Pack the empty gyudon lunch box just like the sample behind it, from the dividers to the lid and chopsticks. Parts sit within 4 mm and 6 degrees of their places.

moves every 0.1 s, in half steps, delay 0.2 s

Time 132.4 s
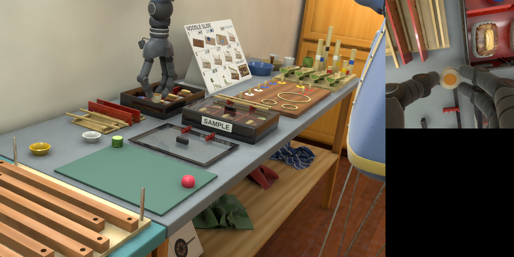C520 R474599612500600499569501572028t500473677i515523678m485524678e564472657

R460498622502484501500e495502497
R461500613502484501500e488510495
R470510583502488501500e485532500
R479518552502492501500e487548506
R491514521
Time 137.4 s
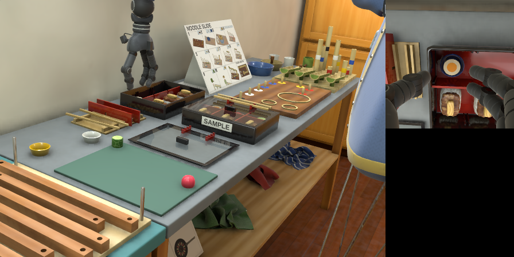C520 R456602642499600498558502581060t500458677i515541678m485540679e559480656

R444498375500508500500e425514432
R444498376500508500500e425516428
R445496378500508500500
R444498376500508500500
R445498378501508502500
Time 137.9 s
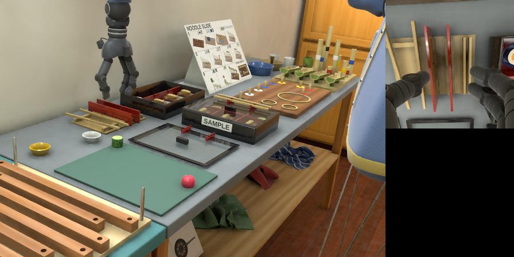C520 R441602611500600500564500577062t500457677i515541678m485541678e540481639

R445496378501508502500
R445496378500508500500
R445496378498508501500
R443498379501510502500
R443498381501510502500
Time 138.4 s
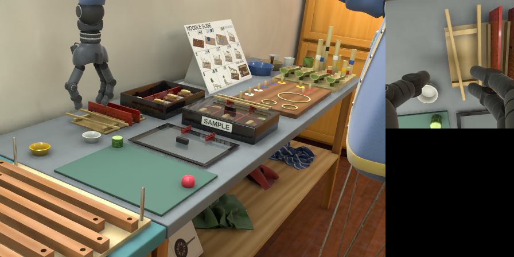C520 R426602579501600500570500572062t500457677i515541678m485541678e522484617

R444498376501508502500e446512374
R447500380501508502500e452504366
R448504382501508502500e456514361
R451518391501508502500
R466530424
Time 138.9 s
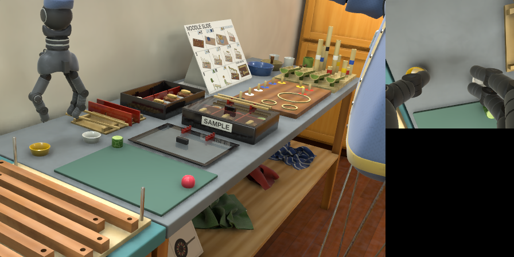C520 R410602548501600500575500566062t500457677i515541678m485541678e509487587

R483538461501502502500
R495524489
hold
R504496501
hold
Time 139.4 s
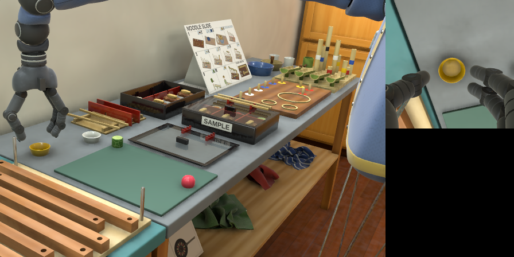C520 R402610532501600500578499563062t500457677i515541678m485541678e503495566

R504502499
R504518501
R505538505t500505500i500496500m500495500
R505548505i500495500m500494500
R504544501t500506500i500495500
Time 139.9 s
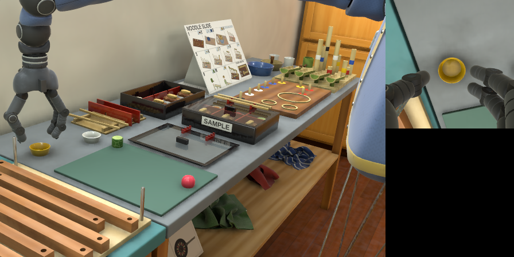C520 R403611532500600500578500563062t500457677i515541678m485541678e503495567

R503526497t500506500i500495500m500494500
Rt500506500i500495500m500494500
Rt500506500i500495500m500494500
Rt500502500i500495500m500498500
Rt500502499i500499500m500498499
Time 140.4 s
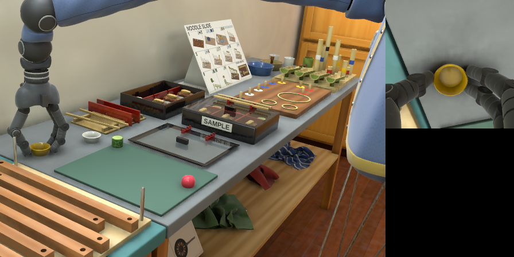C520 R403620533500600500578500563046t500465677i515535678m485533679e503501568

Rt500506498i500497499m500496498
hold
Rm500496499
Rt500505499
hold
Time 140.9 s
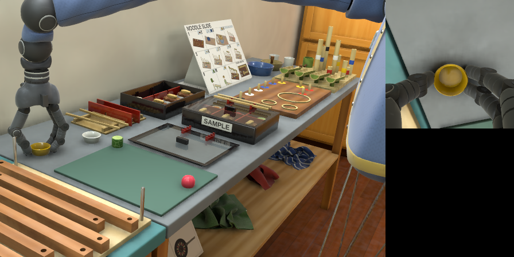C520 R403620533500600500578500563043t500466677i515533678m485532678e503501568

R504496499
hold
hold
R502496499
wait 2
R504474499500502500500
R505450503500504500500
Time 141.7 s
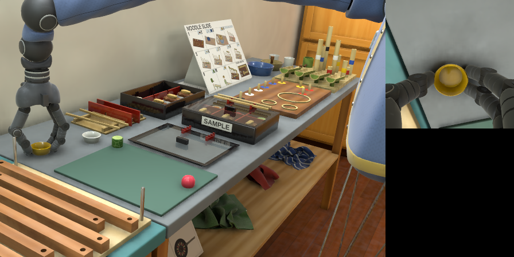C520 R403620533500600500578500563043t500467677i515533678m485532678e503501568

R513420523500514500500
R528410546500526500500
R541428580500544500500e528454592
R554462603499558498500e537464608
R560486616499564498500e541486617
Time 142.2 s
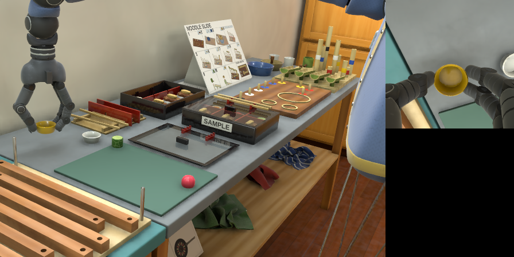C520 R407604539499600500586501552043t500467677i515533678m485532678e505491577

R562496617499566498500e545496616
R562500617499566498500e549492607
R562496616499566498500e553488599
R561496614499566498500
R562498616499568498500e556512594
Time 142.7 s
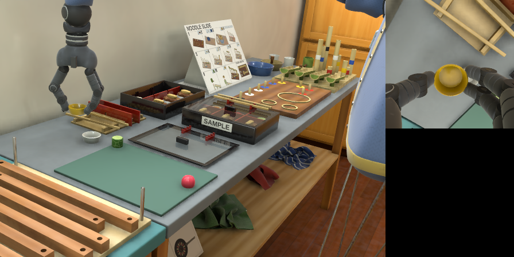C520 R422601569499600500600501496043t500467677i515533678m485532678e517484608

R562500616499566498500e559494583
R560496616502566499500e559492577
R561494614502566499500e561502576
R561496614499566498500
R562498616499566498500
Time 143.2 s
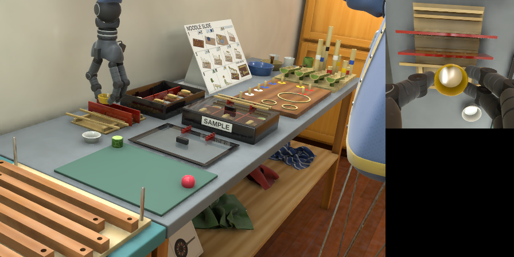C520 R438601600499600500580501440043t500467677i515533678m485532678e534482633

R560498616500566500500e563500561
R559496614502566499500e563488553
R561494612502566499500e565502554
R561496614501566498500e565518554
R560498616499566498500e567522552
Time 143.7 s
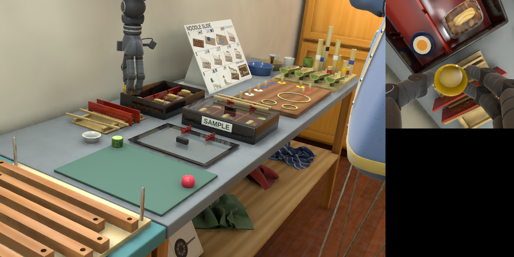C520 R454601630500600500532500405043t500467677i515533678m485532678e553482652

R560496616500566500500e566520548
R561496614502566499500e564522544
R558496610502564499500e558520538
R557502605502560499500e547502526
R544510581502546499500e532498516
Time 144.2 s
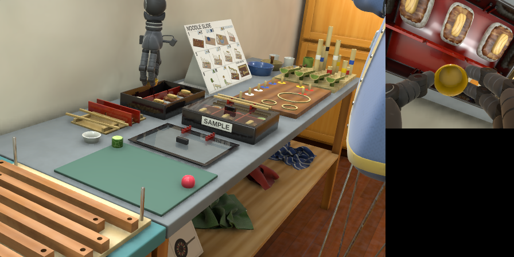C520 R469601661500600500473500404043t500467677i515533678m485532678e572486666

R527512551502530499500e515506508
R512510520e503512503
R505504505500504500500e498508501
hold
hold
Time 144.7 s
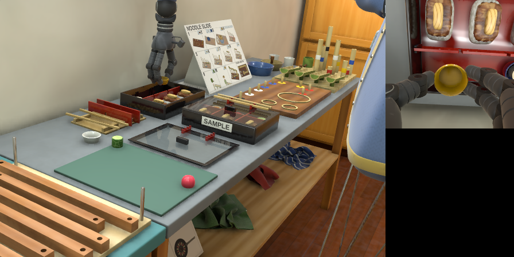C520 R477604677500600500445500416043t500467677i515533678m485532678e581486671

hold
hold
R499496496
hold
R501494496
hold
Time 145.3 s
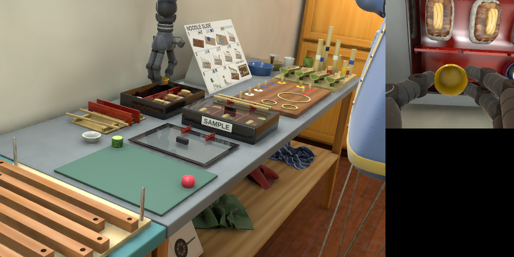C520 R477604677500600500445500416043t500467677i515533678m485532678e581486671

hold
hold
R501518496
R499538496
R501552496
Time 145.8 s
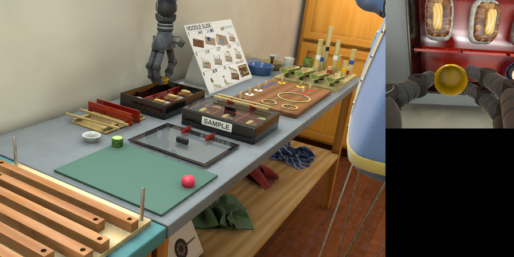C520 R477604676500600500445500416043t500467677i515533678m485532678e581486671

R499550496t500503499m500497500
R501542498t500501500i500499500m500499500
R501526498t500499500i500501500m500501500
Rt500498500i500502500m500502500
R501498496t500497500i500504500m500504500
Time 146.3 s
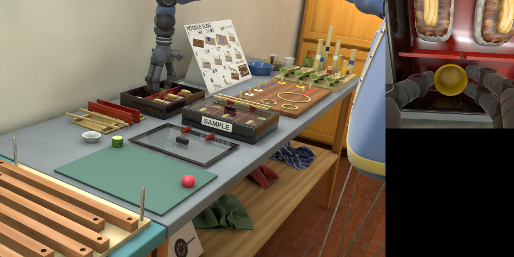C520 R477617676500600500445500417044t500466677i515533678m485532678e579493671

Rt500496500i500505500m500505500
Rt500496500
Ri500502500
hold
R501492498
